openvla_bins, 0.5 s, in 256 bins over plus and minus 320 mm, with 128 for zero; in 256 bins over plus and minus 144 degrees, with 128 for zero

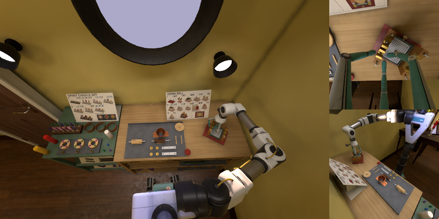R 429 161 1159, -3 56 83, 85 45 -27, 32, tips 0 -35 199, 14 8 199, -13 8 199. Base. Camera 1184, -1 -54 -84

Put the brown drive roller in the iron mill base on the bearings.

108 123 115 129 122 119 108 128 123 128 135 132 128 121 132 128 128 128 128
